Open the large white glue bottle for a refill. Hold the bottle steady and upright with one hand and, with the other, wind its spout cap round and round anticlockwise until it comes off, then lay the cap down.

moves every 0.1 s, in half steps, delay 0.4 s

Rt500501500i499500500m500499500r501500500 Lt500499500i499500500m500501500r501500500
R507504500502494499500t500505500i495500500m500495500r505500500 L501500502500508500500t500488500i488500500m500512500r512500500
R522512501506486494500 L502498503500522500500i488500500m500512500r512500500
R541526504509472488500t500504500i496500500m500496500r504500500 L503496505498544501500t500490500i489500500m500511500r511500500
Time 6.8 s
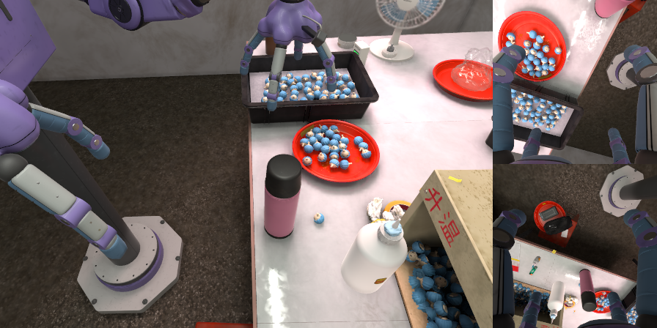C550 R437575292500600500537500593195t500390679i609500679m500609679r391500679 L522606405500600500463500407196t500610679i610500679m500390679r390500679

R563542505514458480500t500503500i496500500m500496500r504500500 L506494506497566502500t500494500i489500500m500511500r511500500
R578552508515450475500t500503500 L507492508497582502500t500495500i489500500m500511500r511500500
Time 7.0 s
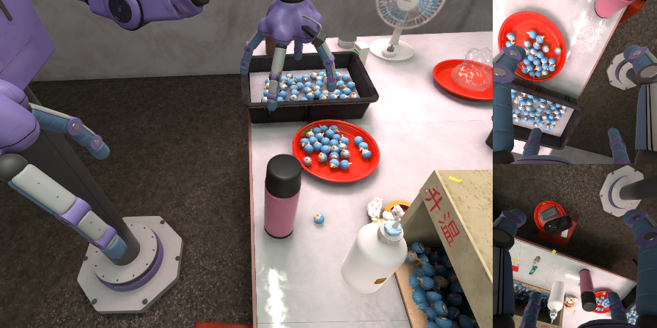C550 R439575293501600501534499594192t500394679i606500679m500606679r394500679 L522606405500600500459500409185t500602679i602500679m500398679r398500679

R584560509515448470500t500503500 L507490508496590500500t500495500i489500500m500511500r511500500
R585562511513450467500t500506501i490500502m500490502r510500502 L504490507497594499500t500493500i489500500m500511500r511500500
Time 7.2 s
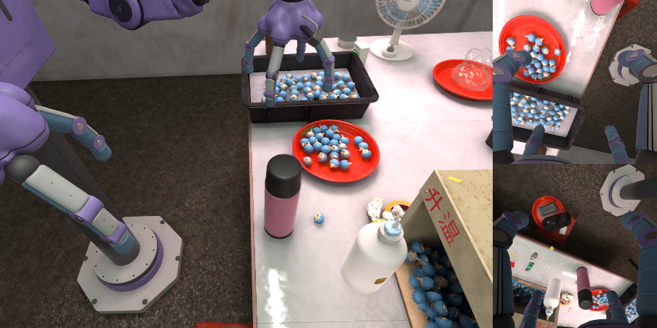C550 R442578293504600505526495596189t500396679i604500679m500604679r396500679 L522606406500600500448500415175t500598679i597500679m500403679r403500679

R585562511512454465500t500501501i497500501m500497501r503500501 L504490507497592499500t500492500i489500500m500511500r511500500
R580560511510460466500t500507502i487500502m500487502r513500502 L503490505499588498500t500492500i489500500m500511500r511500500
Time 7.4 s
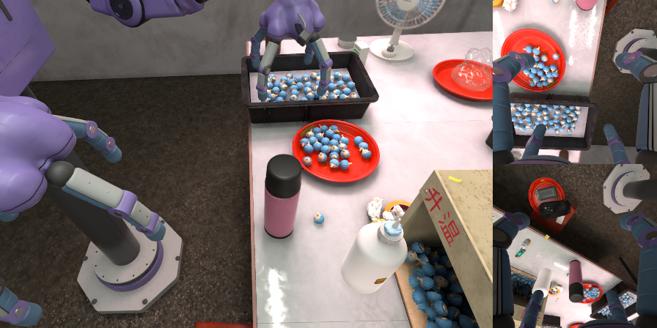C550 R451583294511599512507487599184t500398679i601500679m500601679r399500679 L523605407499600499425498434165t500594679i590500679m500410679r410500679

R568554509507468468500t500498499i505500498m500505498r495500498 L502492503499578498500t500491500i489500500m500511500r511500500
R558546508505474469500i506500498m500506498r494500498 L500494500499568498500t500491500i488500500m500512500r512500500
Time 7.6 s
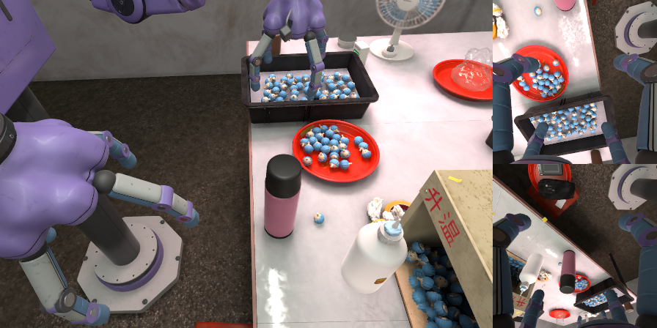C550 R462592296521595523481481596175t500402680i597500680m500597680r403500680 L523604407498600498404498473152t500589679i582500679m500418679r418500679

R552540507505476469500 L501494502499564498500t500491500i488500500m500512500r512500500
R551540505504476467500 L502494503499570498500t500491500i488500500m500512500r512500500
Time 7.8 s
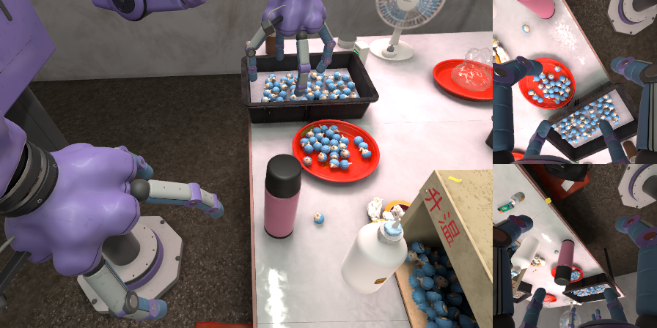C550 R468596297526592528469480593173t500402680i595500681m500595681r405500681 L523603408498600498400498497142t500585679i577500679m500423679r423500679

R555542503505478465500 L501494502501576497500t500491500i488500500m500512500r512500500
R555544503503478461500 L501492502501578497500t500489500i488500500m500512500r512500500
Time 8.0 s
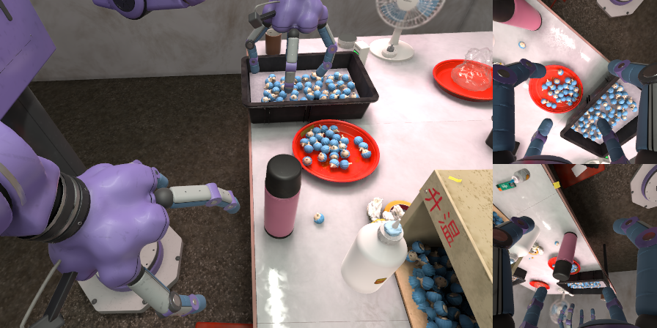C550 R476603298534587535455483587178t500401679i599500679m500598679r401500679 L523602408499600498404499529126t500577679i568500679m500432679r432500679

R554544501501480458500 L501492502501576497500t500488500i487500500m500513500r513500500
R551544500500482456500 L502492503500572500500t500488500i487500500m500513500r513500500
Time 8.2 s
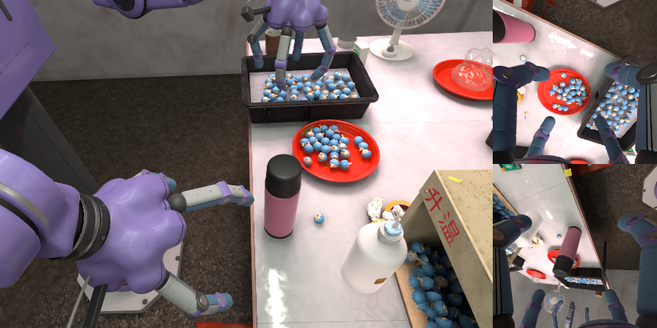C550 R481607299541582540445487582181t500400679i600500679m500600679r400500679 L524601408499600498416500554114t500572679i561500679m500439679r439500679

R550544499499486454500 L501494502500572500500t500487500i494500500m500506500r506500500
R549548501497488451500 L502492503499576498500t500487500i494500500m500506500r506500500
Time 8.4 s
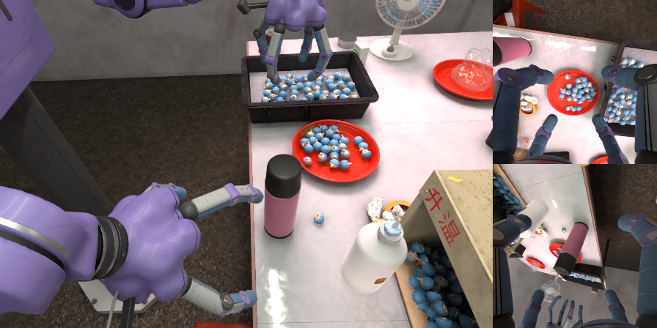C550 R487611299548575545437495577181t500400679i600500679m500600679r400500679 L524600409499600498435501576100t500565679i554500679m500446679r446500679

R550552503496490449500 L502492503499580498500t500487500
R547556505494496450500 L505492504499586498500t500496498i490500497m500510497r510500497
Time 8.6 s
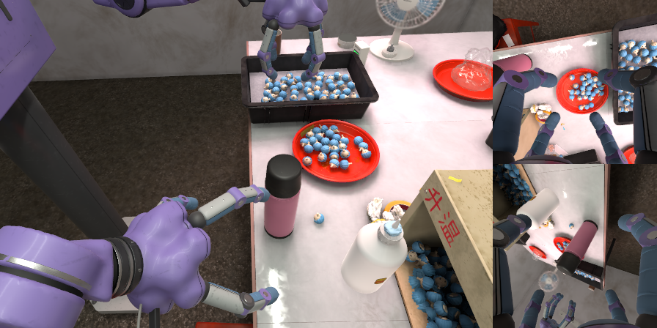C550 R493616300557567548432505573181t500400679i600500679m500600679r400500679 L524600409499600499457501590084t500557679i546500679m500454679r454500679

R545558506494502450500 L504492502499590498500t500499500i499500500m500501500r501500500
R543560510492508451500 L502490503499590498500t500498500i501500500m500499500r499500500
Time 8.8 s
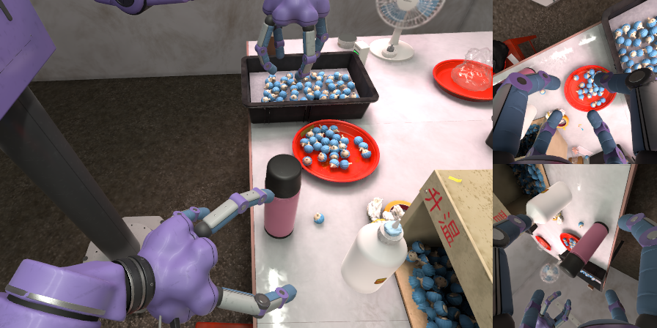C550 R498621300566556551430519569181t500400679i600500679m500600679r400500679 L524599409499600498485501599073t500548679i544500679m500456679r456500679

R544560512493514456500 L502490503501592497500
R544562512493518460500 L503492505501594497500
